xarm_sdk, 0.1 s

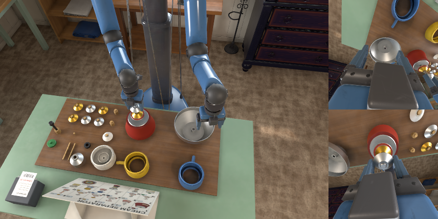R 450 -2 217, -1 0 -100, 0 -100 0, 57. L 541 360 290, 0 0 -100, 24 -97 0, 83. Base. Camera 1067 293 1197, -53 -13 -84, -18 98 -4
right.set_servo_cartesian([450.1, -1.7, 216.6, -179.9, 0.4, -0.1])
right.set_gripper_position(513)
left.set_servo_cartesian([540.7, 360.5, 289.7, 179.8, -0.1, 14.0])
left.set_gripper_position(748)
base.move(0.0, 0.0, 0.0)

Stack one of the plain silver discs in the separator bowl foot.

right.set_servo_cartesian([449.3, -1.4, 187.2, -179.8, 0.2, -0.1])
right.set_gripper_position(424)
left.set_servo_cartesian([540.6, 360.2, 289.8, 179.8, -0.1, 14.0])
base.move(0.1, 0.0, 0.0)
